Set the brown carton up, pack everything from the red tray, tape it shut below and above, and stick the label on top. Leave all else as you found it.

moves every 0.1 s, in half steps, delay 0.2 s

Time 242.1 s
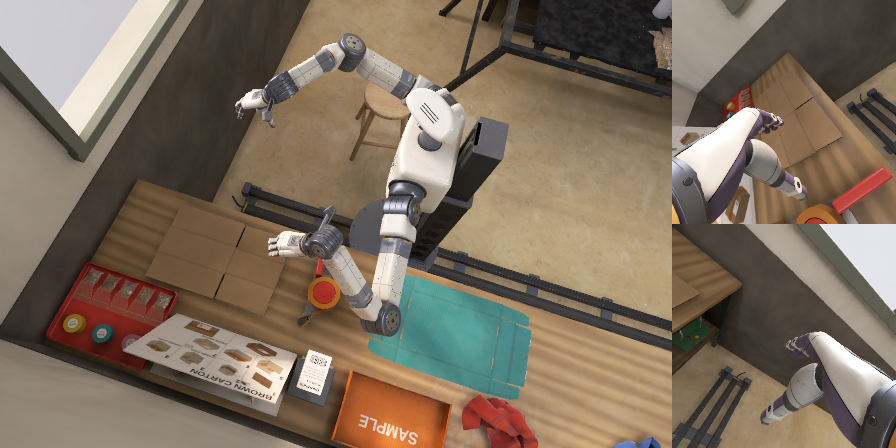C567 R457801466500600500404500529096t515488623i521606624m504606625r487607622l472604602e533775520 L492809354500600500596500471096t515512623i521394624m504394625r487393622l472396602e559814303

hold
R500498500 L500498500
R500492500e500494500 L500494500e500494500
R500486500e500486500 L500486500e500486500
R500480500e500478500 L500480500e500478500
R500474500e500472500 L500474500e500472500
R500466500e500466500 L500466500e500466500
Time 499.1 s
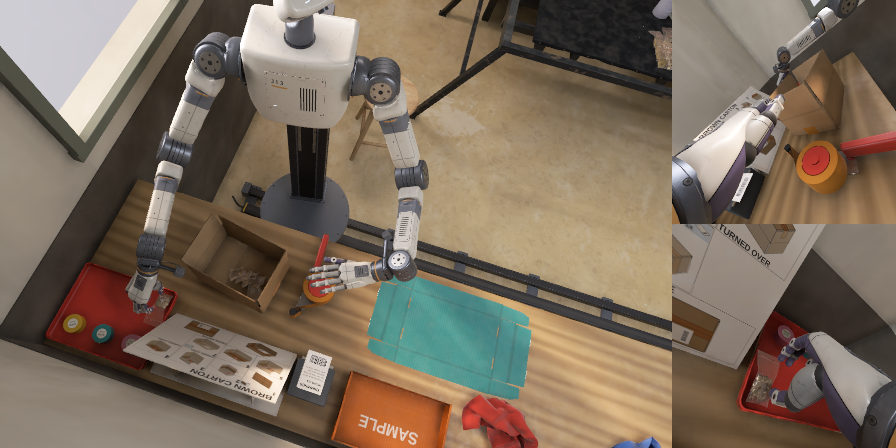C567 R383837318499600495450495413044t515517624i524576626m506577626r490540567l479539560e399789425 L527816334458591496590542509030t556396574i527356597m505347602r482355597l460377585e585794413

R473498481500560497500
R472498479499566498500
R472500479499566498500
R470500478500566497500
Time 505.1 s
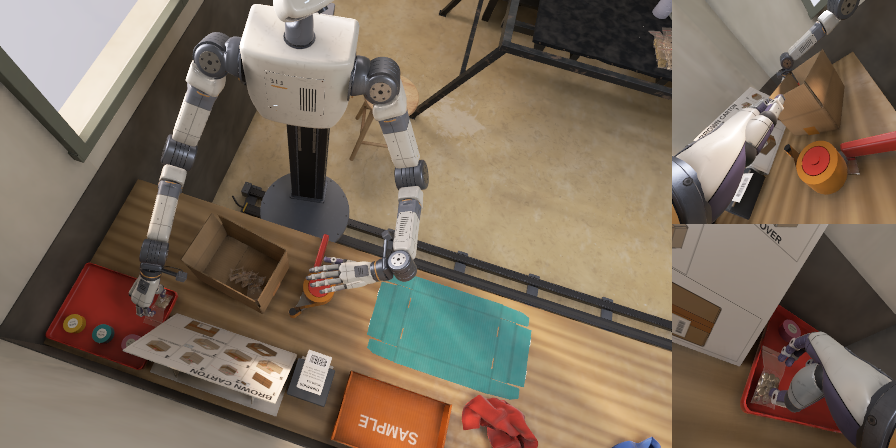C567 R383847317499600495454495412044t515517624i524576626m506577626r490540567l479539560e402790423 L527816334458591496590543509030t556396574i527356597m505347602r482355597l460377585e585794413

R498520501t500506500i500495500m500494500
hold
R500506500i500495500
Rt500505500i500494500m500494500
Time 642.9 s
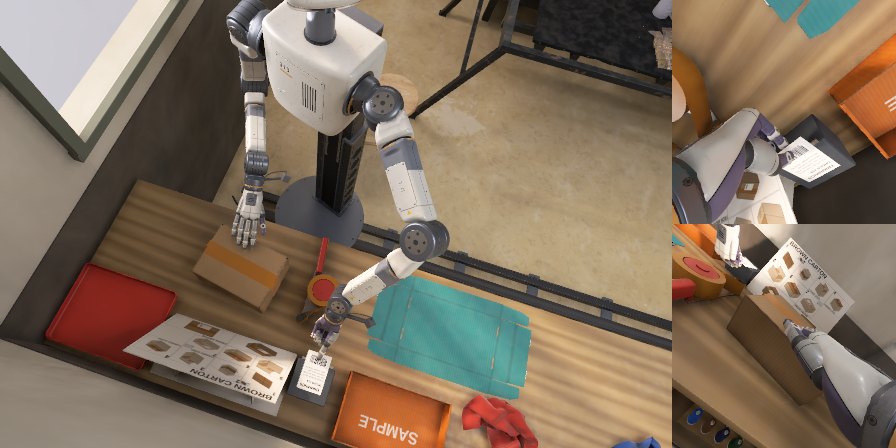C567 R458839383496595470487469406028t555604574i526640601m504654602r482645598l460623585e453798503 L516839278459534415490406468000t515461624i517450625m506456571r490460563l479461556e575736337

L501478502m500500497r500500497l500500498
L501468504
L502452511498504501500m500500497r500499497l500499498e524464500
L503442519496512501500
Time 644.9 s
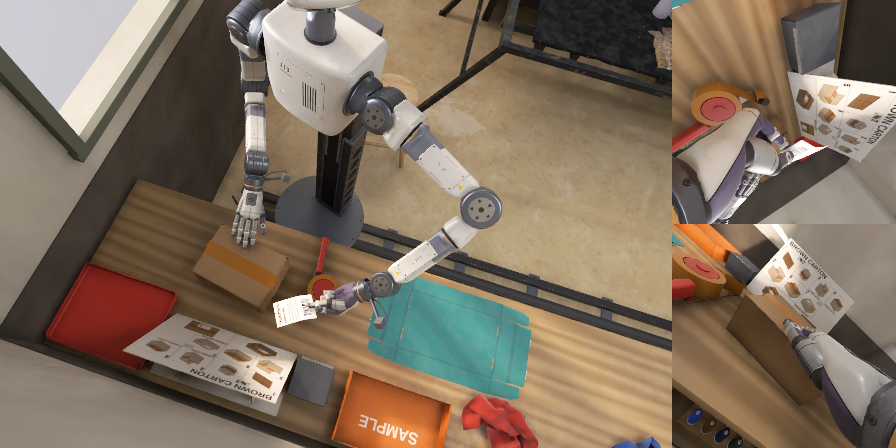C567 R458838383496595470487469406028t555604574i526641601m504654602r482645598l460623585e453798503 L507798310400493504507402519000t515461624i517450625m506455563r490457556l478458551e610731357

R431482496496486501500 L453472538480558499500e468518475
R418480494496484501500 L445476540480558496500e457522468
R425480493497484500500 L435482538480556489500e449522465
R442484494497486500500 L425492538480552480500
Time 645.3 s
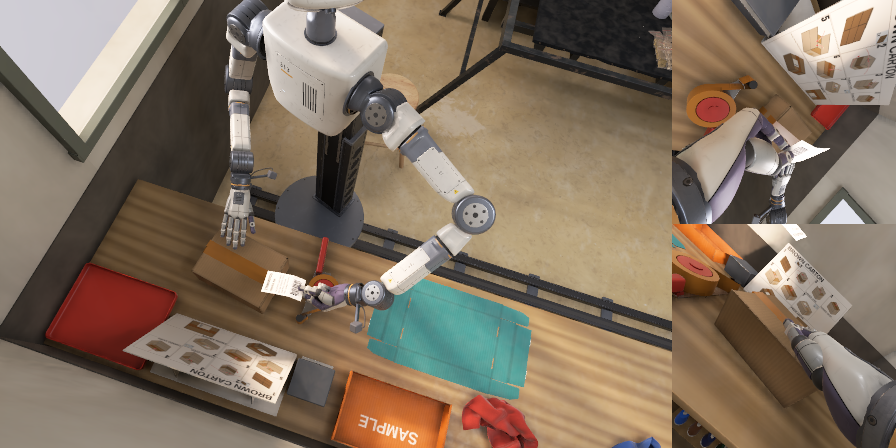C567 R445835382499594467497467406028t555604574i526641601m504654602r482645598l460623585e433794502 L497792320411497546518406528000t515461624i517450625m506455563r490457556l478458551e604735352

R466490497 L414502538485540471500
L408516534487524464500
L407526527493506461500
L411536519500490460500
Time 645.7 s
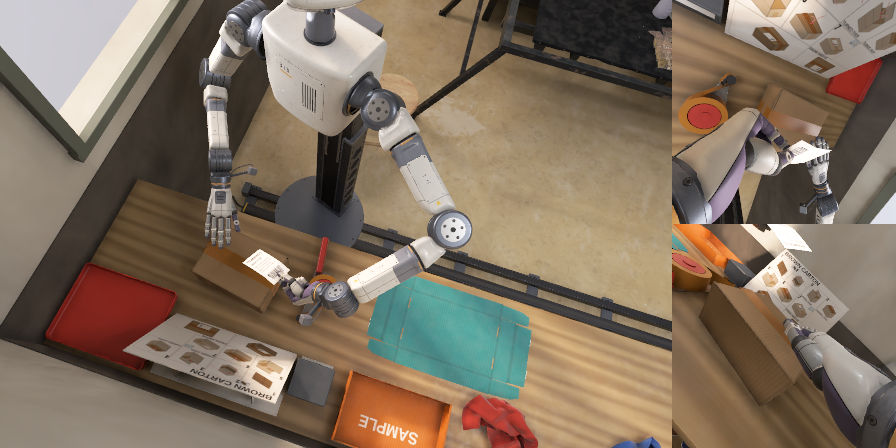C567 R437832381501594466503466406028t555604574i526641601m504654602r482645598l460623585e421789501 L480793329431519570508406534000t515461624i517450625m506455563r490457556l478458551e587740343

L415544512506478461500
L420546508510468462500
R500500500500498500500 L436542505512468468500
L454532502510474475500
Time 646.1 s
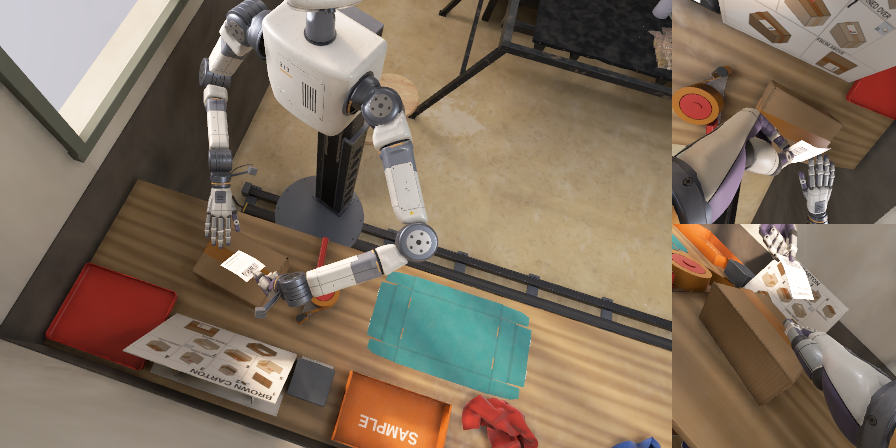C567 R437832381501594466503466406028t555604574i526641600m504654602r482645598l460623585e421789501 L462803331430537562476407529000t515461624i517450625m506455563r490457556l478458551e566743336

L477518501507484486500
L491506502
hold
hold
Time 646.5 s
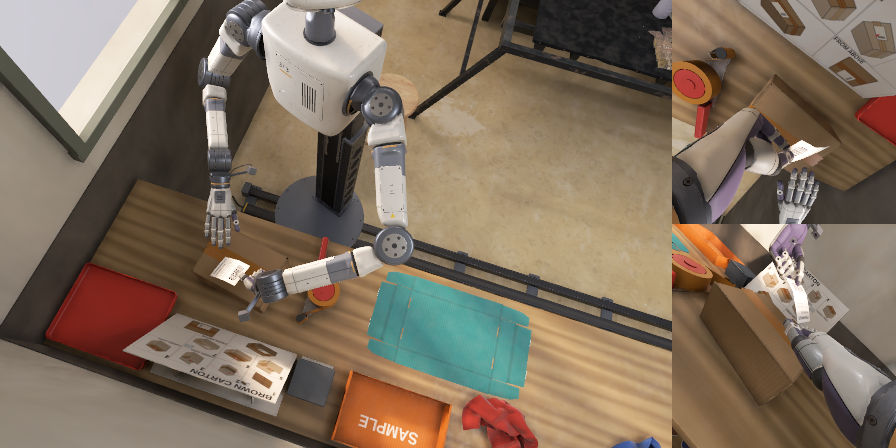C567 R437832381501594466504466406028t555604574i526641600m504654602r482645598l460623585e420789501 L455807331428542555463409520000t515461624i517450625m506455563r490457556l478458551e557744336

R499504490 L500508500497500497500
R497506479 L497520500496500493500
R496510456 L497534500494498487500
R495516436 L497542500491498484500t503490497
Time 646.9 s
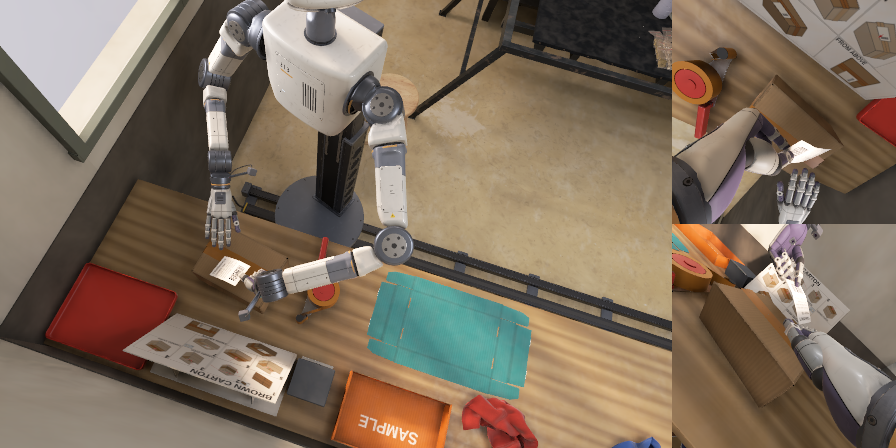C567 R437833379501594466504466406028t555604574i526641600m504654602r482645598l460623585e420789499 L455809332429545554460411521000t515461624i517450625m506455563r490457556l478458551e556745336

R497520426 L496546501491500484500
R498522433 L496542501491500484500
R503526455 L497536503492500488500
R508532475 L495526504494500490500
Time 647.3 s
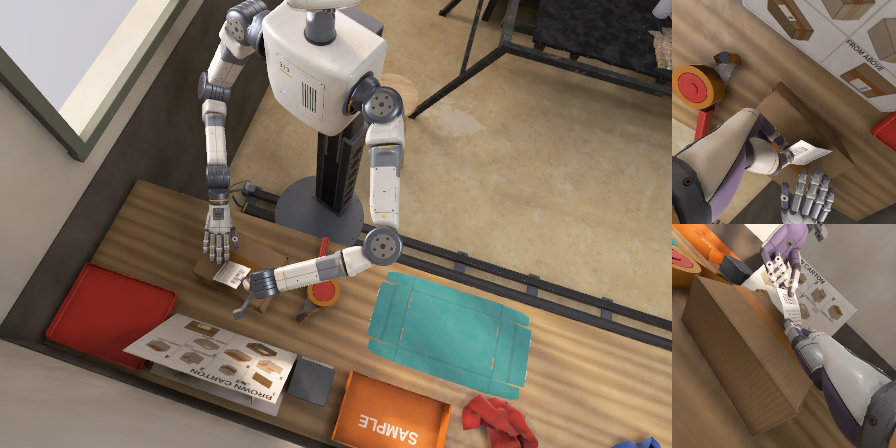C567 R436837365501594466504466406028t555604574i526641600m504654602r482645598l460623585e422791485 L455819332434556551450418526000t515461624i517451625m506455563r490457556l478458551e550746336

R508534491 L497518503
R505530496 L497510503497500497500
R503524500i501502497 L498506501
R501522502503498500500m500499500r500500499 Lt501492497i501507497
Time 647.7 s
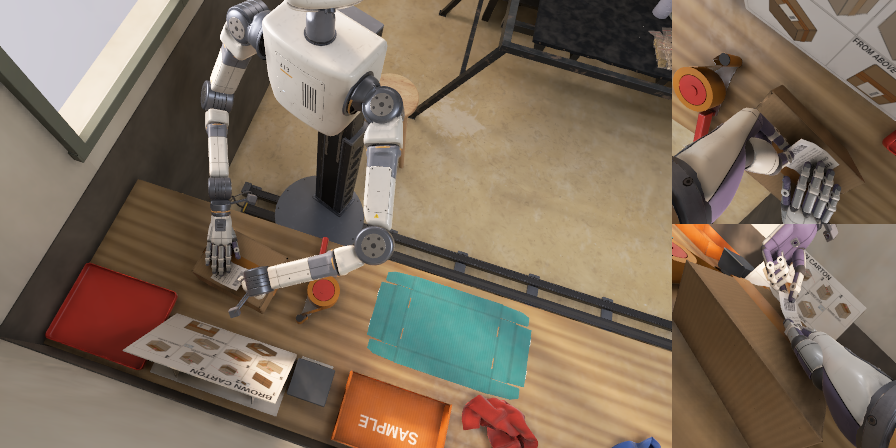C567 R438843361501594465504465407030t555604574i525643598m504654601r482645597l460623585e425793481 L454823332437561549446421529000t515461624i517451625m506455563r490457556l478458551e546747336

Ri502500499m500499501 Lt500497499i500503499
R500516503i502496504m500498503r501499501 Lt500501500i500499500
Ri503498500m500498503 Lt500503500i500497500
Ri503496503m500496504 Lt500505500i500495500
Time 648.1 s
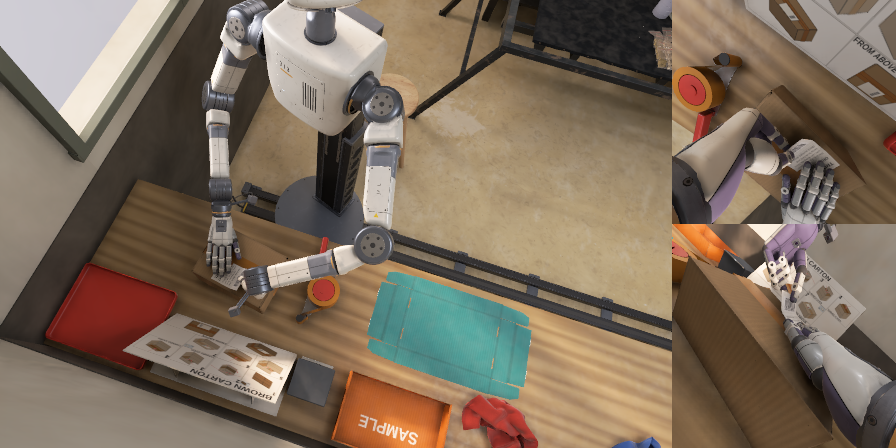C567 R438844361502593463504463407032t555604574i525645595m504656599r482646595l460623585e425793481 L454824332437561549446421529000t516462624i517450625m506455563r490457556l478458551e546747336

Ri503496502m500498503r501498503 Lt500506500i499490500m500500502r500502504l501502502
Ri503498500m501496504r500497504 Lt499503500i498489500m500501507r500501503l501503503
Ri502495505m501495506r500496505 Li498490500m500501505r500502507l500501504
Ri502497504m500493507r500496504 Lt500499500m500503505r500500504l500501503
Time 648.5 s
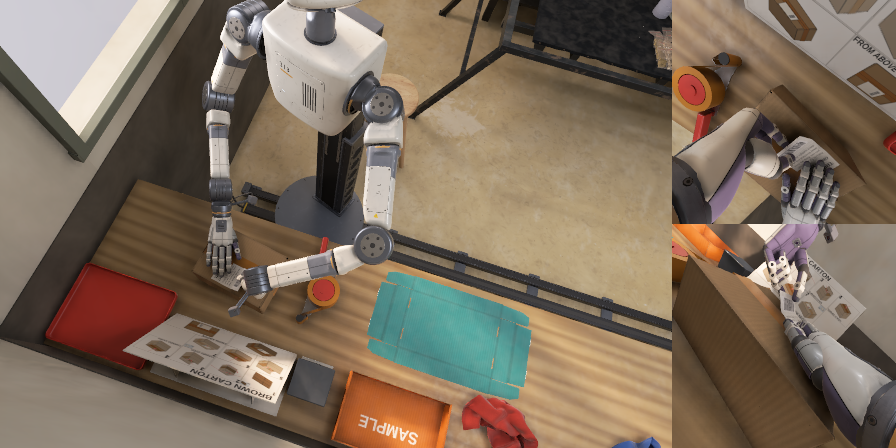C567 R438845361501593463504463407032t555604574i527645593m504657598r482647595l460623585e425793481 L454824332437561549446421529004t515468624i516441625m506456565r490458558l479460553e546747336

Rm500492509r500497504 Li499496500m500501504r500501503
Ri502498503m500491509r500496504 Li499498500r500500502l500500502
Ri502498503m500495504 Li499500500r500500502l500500502
Ri502500500m501491507 Lm500499502r500500502
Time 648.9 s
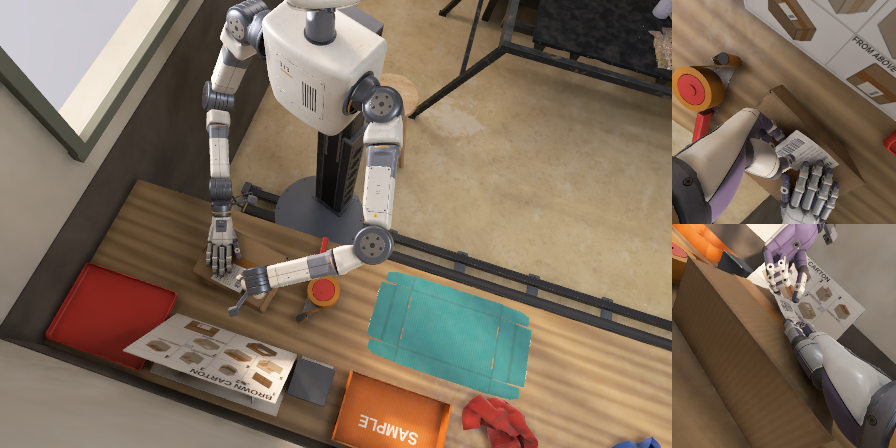C567 R438844360501592462504462408030t555604574i527644595m504654602r482645597l460623585e425793481 L454824332437561549446421529005t515467624i515436625m506458572r490459563l478461556e546747336

Ri501500501 Li500502500r500500502l501500502
Rm501493505 Li500503500
Ri500499502m501495503r501497504 Lm500500501r500501501l501500502
Ri499497504m501494505 L505500496i500503500r500501501
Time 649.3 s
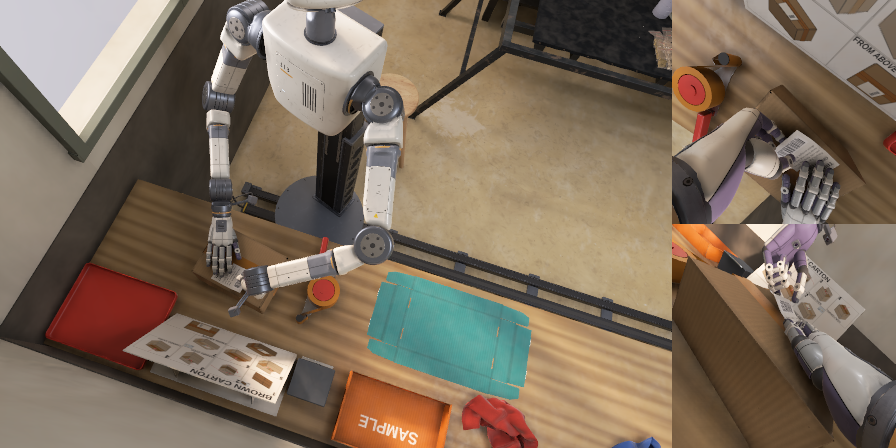C567 R438844360501593462504462408031t555604574i528645595m504654600r482645597l460623585e425793481 L454824332437561549446421529005t515467624i515437625m507457573r490459565l479461558e546747336

Ri499496505m501495505 L508498493l500500501
Ri499495506 L516496488i500502500
L528490484t500506500i499495500
Ri499494506m500495506 L537480479t500514500i499485500
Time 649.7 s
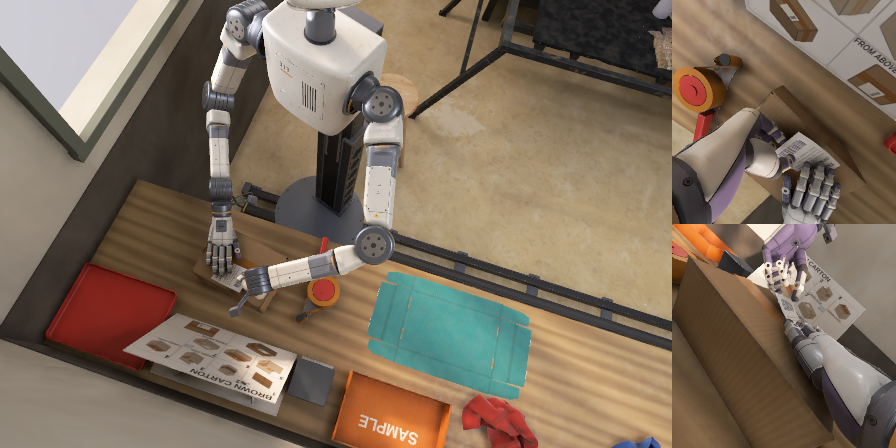C567 R438844361502593462504462407031t555604574i528645595m505654599r483646596l460623585e425793481 L455823332437561549446421529004t515467624i515439625m507457574r490460566l479461560e547747336

R498512504i499495506 L540466476i499486500
R498506504i499495506m499495507 L545452472i500491500e546464489
R500500503i499495506m499495507r499496504 L550442470
R515494495m499494507 L559436468
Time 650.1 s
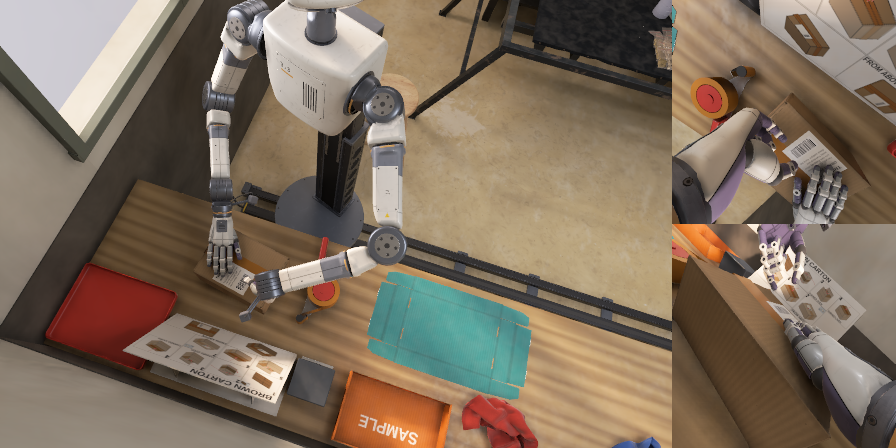C567 R438844360501593463505463407030t555604574i527644597m505653601r483645597l460623585e425793481 L464816327437561548446421529024t515480624i515426625m507457574r490460566l479461560e556742335

R532490485m499494507 L563432466
R550494475i500497503m500496505 L558436466
R557500472i500497502m501497503r500501499 L547450472
R546512476i500498501m501499501r500503497 L528468484
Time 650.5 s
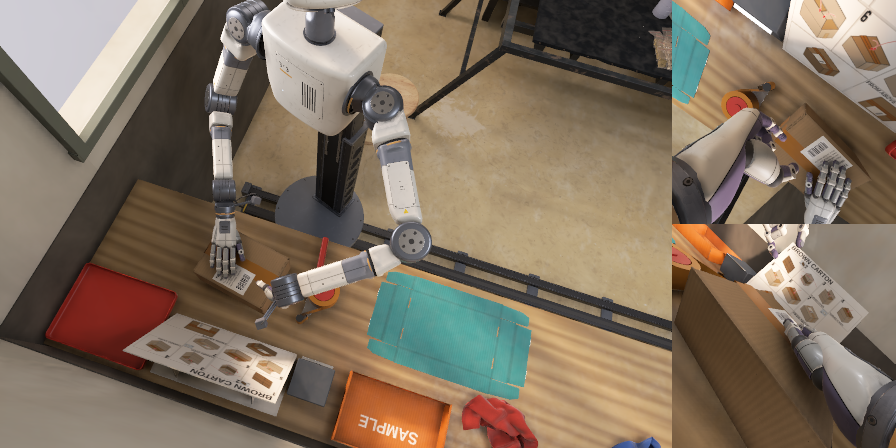C567 R444842358501593465504465407026t555604574i526640601m503650606r482642601l460623585e429795478 L477802320437561548446421529025t515481624i515426625m507457574r490460566l479461560e569734334

R524524488i501500500m502499501 L509490495
R510528497i501502498m502500500
R503526500m502499501
R503522500i502499501m503498503
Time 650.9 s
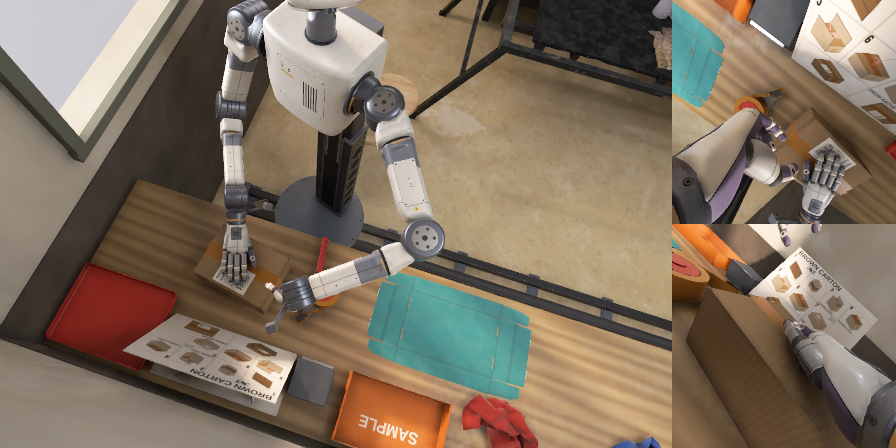C567 R451844354502593463504463407029t555604574i525643597m503654602r482645597l460623585e436797475 L481798318437561549446421529025t515481624i515426625m507457574r490460566l479461560e572732335

Rr501499501 L502502496
Rm503495506r501498502
Ri502497504
Rr501497503
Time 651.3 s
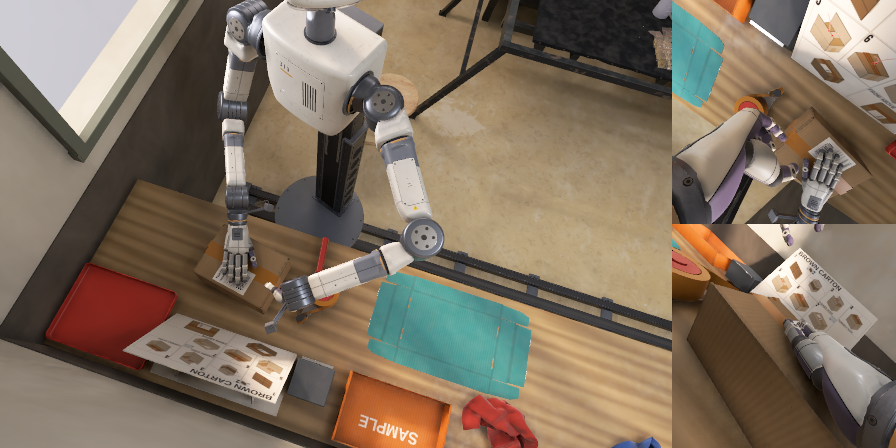C567 R451845354501593462504462407032t555604574i526645595m504656599r482647595l460623585e437797475 L481798318437561549446421529025t515481624i515426625m507457574r490460566l479461560e572732335

Ri502496505m502494507r502497504
Rm502495506
Rm502494506
R500514503m502493507r502496504 L499502496
Ri501495505 L500502494
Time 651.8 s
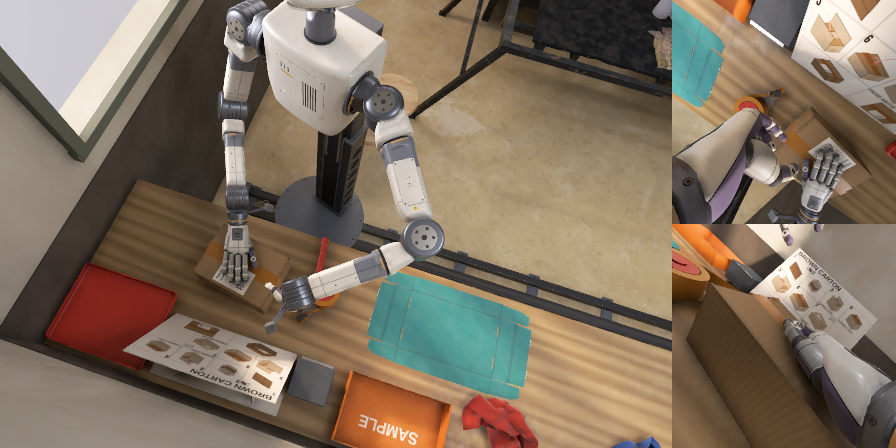C567 R451844354501593462504462408031t555604574i527645595m504655600r482646596l460623585e437797475 L481798318437561549446421529025t515481624i515426625m507457574r490460566l479461560e572732335

Rm502493508r501496504
Ri501495505r501496504 L500502497
Rr501496505
Rm502493508
R501512504i501495505
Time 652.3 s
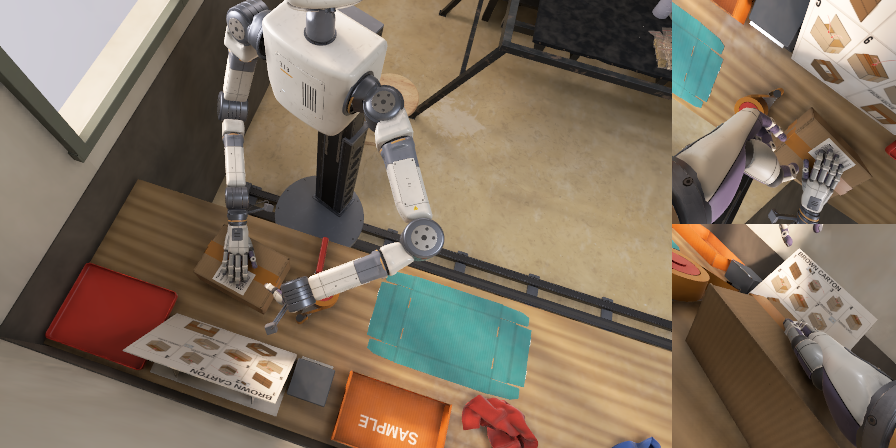C567 R451844354501593462504462408030t555604574i527644596m504654601r482645597l460623585e437797475 L481798318437561549446421529025t515481624i515426625m507457574r490460566l479461560e572732335

R501502504
R499488508i501495505m502493508
R497466515i501497504
R492450531m501494505r501500500
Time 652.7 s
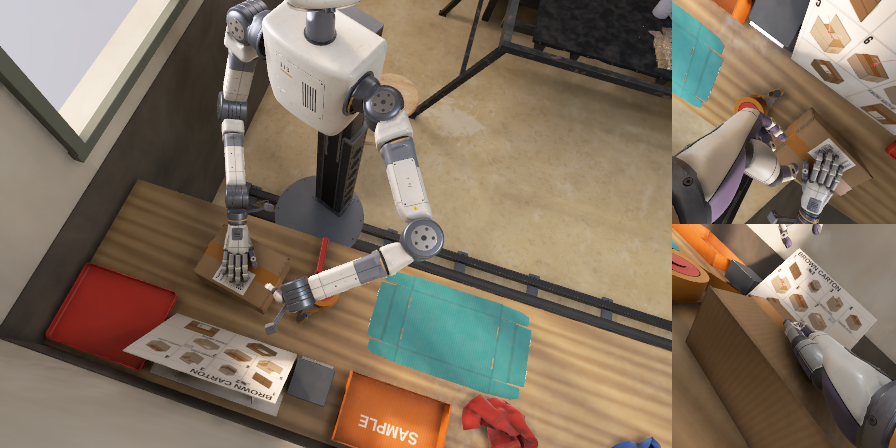C567 R451842354501593464504464407027t555604574i528640599m505652604r483643600l460623585e436797475 L481798317437561549446421529025t515481624i515426625m507457574r490460566l479461560e572732335

R486438551i499503498m500501499r499503497
R484438567i499504496m499505495
R482438574m498507493r499502497
R485448566
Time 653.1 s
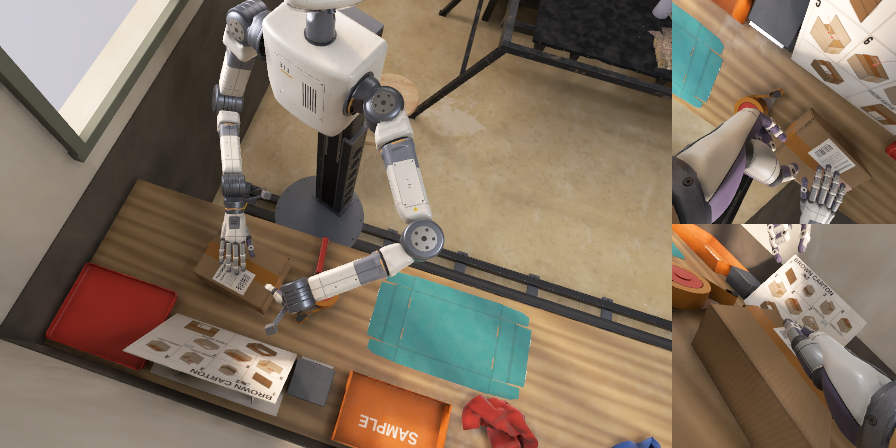C567 R449830364501594465504465406027t555604574i527642599m506650607r483644599l460623585e430795485 L481798317437561549446421529025t515481624i515426625m507457574r490460566l479461560e572732335

R488460547
R495476528
R498490513
hold
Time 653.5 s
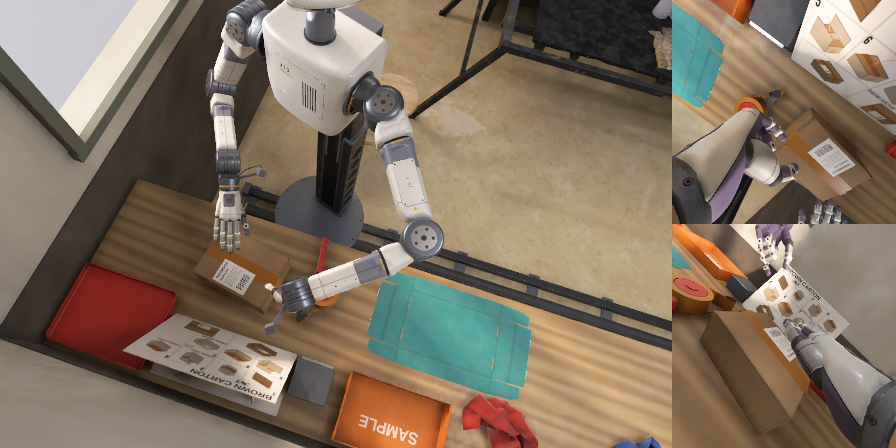C567 R446821375501594466504465406030t555604574i527643597m504653602r482645597l460623585e426793495 L481798318437561549446421529025t515481624i515426625m507457574r490460566l479461560e572732335

hold
hold
hold
hold
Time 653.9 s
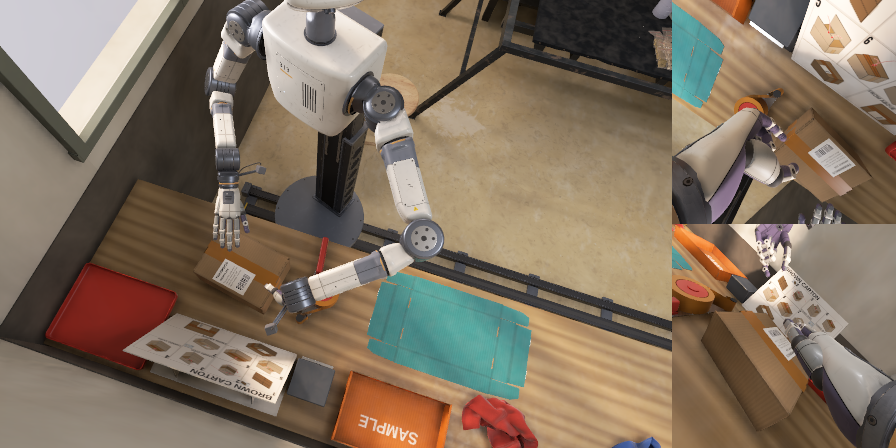C567 R446821376501594466504466406030t555604574i527643597m504653602r482645597l460623585e425792495 L481798317437561549446421529025t515481624i515426625m507457574r490460566l479461560e572732335

hold
hold
hold
hold
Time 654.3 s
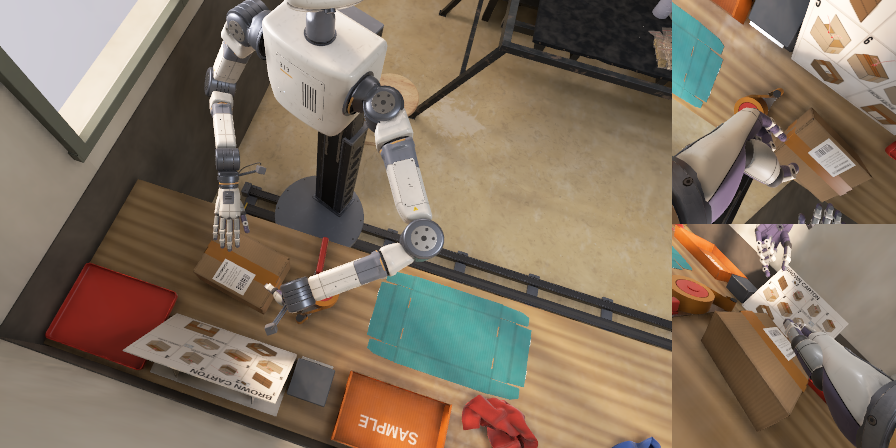C567 R446821376501594466504466406030t555604574i527643597m504653602r482645597l460623585e425792495 L481798317437561549446421529025t515481624i515426625m507457574r490460566l479461560e572732335

hold
hold
hold
hold
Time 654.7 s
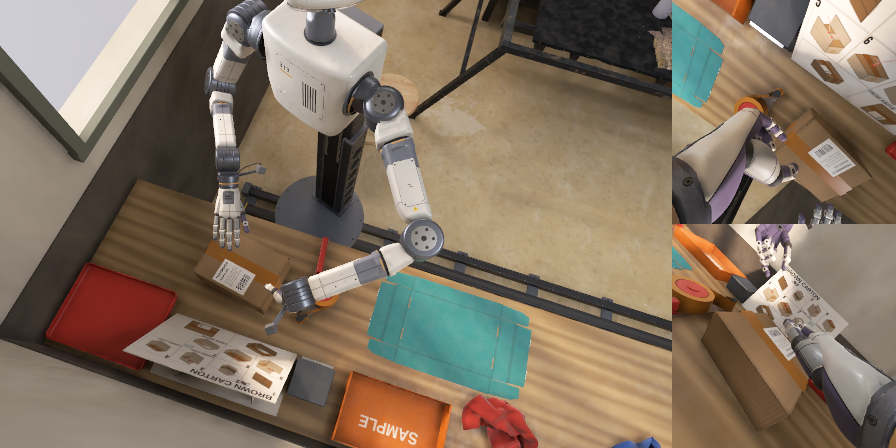C567 R446821376501594466504466406030t555604574i527643597m504653602r482645597l460623585e425792495 L481798317437561549446421529025t515481624i515426625m507457574r490460566l479461560e572732335

done
